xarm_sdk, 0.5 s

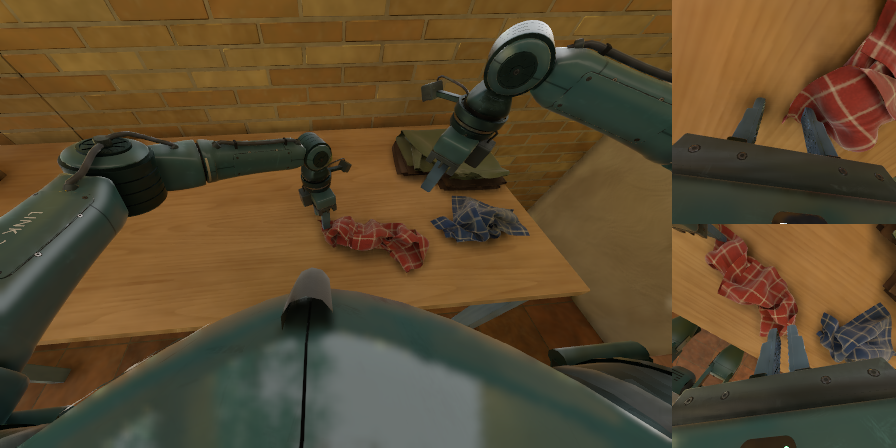R 419 -220 199, 12 12 -99, 71 -70 0, 11. L 503 -4 13, -2 -4 -100, -94 -34 3, 47. Base. Head -5 52. Camera 104 -7 492, 61 -6 -79, -9 -100 0
right.set_servo_cartesian([419.2, -220.4, 199.1, 179.8, -9.7, 45.4])
right.set_gripper_position(84)
left.set_servo_cartesian([502.6, -3.9, 13.4, 178.1, -1.9, -70.2])
left.set_gripper_position(364)
base.move(0.0, 0.0, 0.0)
head.move(-5.1, 52.0)

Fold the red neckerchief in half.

right.set_servo_cartesian([419.6, -220.4, 198.9, 179.8, -9.7, 45.4])
left.set_servo_cartesian([497.7, -5.8, 10.2, 178.2, -1.9, -70.2])
left.set_gripper_position(255)
